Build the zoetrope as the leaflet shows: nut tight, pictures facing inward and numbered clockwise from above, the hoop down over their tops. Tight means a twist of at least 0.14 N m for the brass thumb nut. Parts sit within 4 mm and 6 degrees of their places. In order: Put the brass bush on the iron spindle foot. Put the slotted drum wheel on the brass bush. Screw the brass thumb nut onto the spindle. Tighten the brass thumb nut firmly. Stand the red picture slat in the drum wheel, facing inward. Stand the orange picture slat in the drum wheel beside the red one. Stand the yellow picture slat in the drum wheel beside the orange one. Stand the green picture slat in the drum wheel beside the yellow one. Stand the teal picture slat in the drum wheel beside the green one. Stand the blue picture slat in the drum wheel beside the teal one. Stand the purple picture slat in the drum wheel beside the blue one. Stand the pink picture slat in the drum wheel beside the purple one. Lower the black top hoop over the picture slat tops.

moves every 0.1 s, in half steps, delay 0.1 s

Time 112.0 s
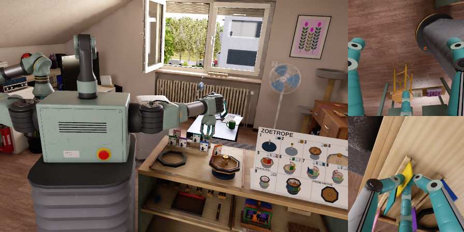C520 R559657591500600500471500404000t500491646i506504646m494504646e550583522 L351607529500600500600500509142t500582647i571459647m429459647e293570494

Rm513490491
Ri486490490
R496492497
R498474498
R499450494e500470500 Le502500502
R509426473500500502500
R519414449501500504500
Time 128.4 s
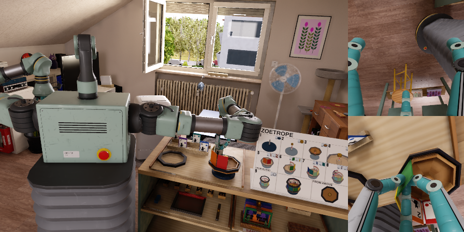C520 R566645535498600507540507409000t500490646i505504646m494504645e573587461 L351607529500600500600500509142t500582647i571459647m429459647e293570494

R489496494
hold
hold
hold
Rt500510495i489493493m511493493
Rt500503499i496498498m504498498
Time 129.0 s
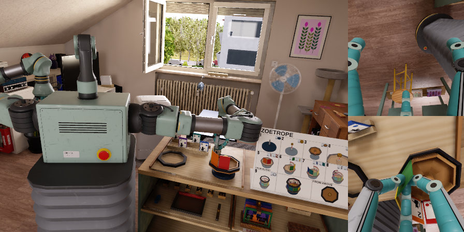C520 R565645535497600506547507412000t500490646i505504646m494504645e573587461 L351607529500600500600500509142t500582647i571459647m429459647e293570494

Rt500499500i501500500m499500500
R499498496t500498500i502501500m498501500
Rt500497499i503501499m497501499
Rt500496499i503502499m497502499
Rt500492500i508504501m493504501
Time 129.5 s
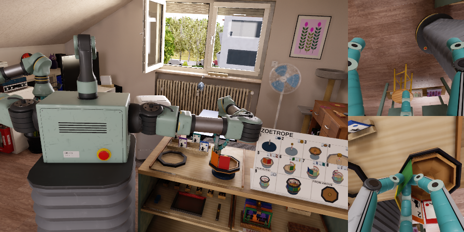C520 R565645535497600506547507412007t500486646i508506645m491506645e573587461 L351607529500600500600500509142t500582647i571459647m429459647e293570494

R500496498t500495500i508504501m493504501
hold
Rm497501500
R498496498
R498492498i501500500
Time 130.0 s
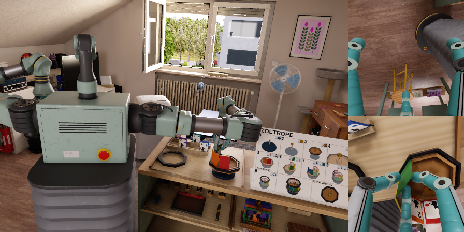C520 R565645535497600506547507412022t500481646i516510646m484510646e573587461 L351607529500600500600500509142t500582647i571459647m429459647e293570494

R498484498
R498458500494500497500
R494436511489504496500
R480442547489518496500
R464466589490534496500
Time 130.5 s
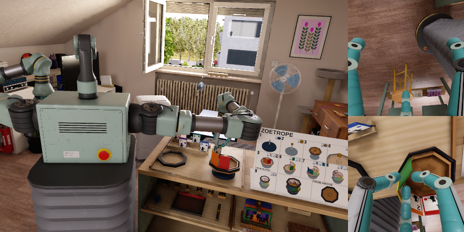C520 R565638536499600502545503411022t500481646i517510646m484510646e573584465 L351607529500600500600500509142t500582647i571459647m429459647e293570494

R452494622494546497500
R447512639498550500500
R445522643500552500500
R445526641500554500500
R445526641502554500500e440490646
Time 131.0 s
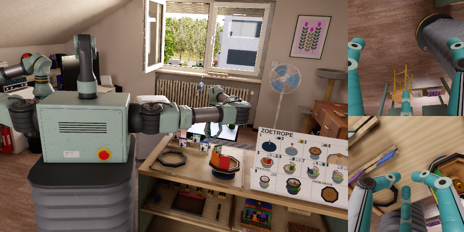C520 R556640562499600499514499401022t500481646i517510646m484510646e568579492 L351607529500600500600500509142t500582647i571459647m429459647e293570494

R445528641502554498500e428496646
R445528641502552498500
R448530637502550498500
R456532614502542498500
R465532583502532500500
